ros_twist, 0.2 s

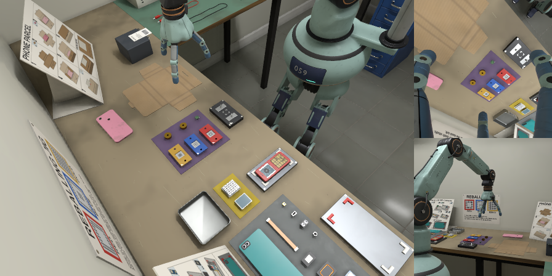R 487 -242 1034, 0 0 -100, 0 100 0, 142, tips 0 -82 147, 71 41 147, -71 41 147. Base. Camera 917 271 1548, -41 -42 -81, -65 76 -6

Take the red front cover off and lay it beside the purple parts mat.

twist: {linear: {x: 0.000, y: 0.000, z: 0.000}, angular: {x: 0.00, y: 0.00, z: 0.00}}
gripper: {position: 0.142}
thumb: {thumb_x: 0.000, thumb_y: 0.000, thumb_z: 0.000}
index: {index_x: 0.000, index_y: 0.000, index_z: 0.000}
middle: {middle_x: 0.000, middle_y: 0.000, middle_z: 0.000}
cmd_vel: {linear: {x: 0.071, y: 0.084}, angular: {z: 0.00}}
